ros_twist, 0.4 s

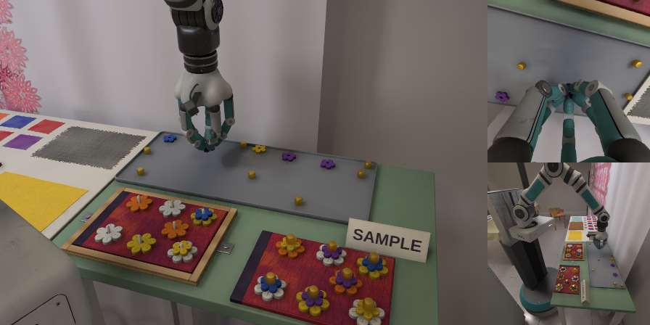R 589 195 68, 1 2 -100, 34 94 2, 12, tips 0 -13 146, 14 -5 147, 9 12 147, -9 12 146, -14 -5 147. Base. Camera 65 -366 491, 63 56 -53, 65 -76 -3

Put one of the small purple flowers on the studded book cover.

twist: {linear: {x: -0.209, y: -0.085, z: 0.015}, angular: {x: -0.01, y: 0.01, z: 0.00}}
gripper: {position: 0.000}
thumb: {thumb_x: 0.000, thumb_y: 0.000, thumb_z: 0.000}
index: {index_x: 0.000, index_y: 0.000, index_z: 0.000}
middle: {middle_x: 0.000, middle_y: 0.000, middle_z: 0.000}
ring: {ring_x: 0.000, ring_y: 0.000, ring_z: 0.000}
little: {little_x: 0.000, little_y: 0.000, little_z: 0.000}
cmd_vel: {linear: {x: 0.000, y: 0.000}, angular: {z: 0.000}}
